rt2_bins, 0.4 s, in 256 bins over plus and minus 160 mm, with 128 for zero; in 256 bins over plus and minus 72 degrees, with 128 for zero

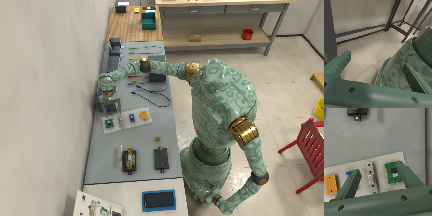R 611 -283 971, 7 45 -89, 99 -15 0, 76. L 238 224 566, 21 -91 -34, -96 -25 7, 110. Base. Camera 724 615 2029, -29 -58 -76, -90 44 1

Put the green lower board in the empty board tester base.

0 151 126 93 130 129 127 79 128 128 128 128 128 128 0 128 128 128
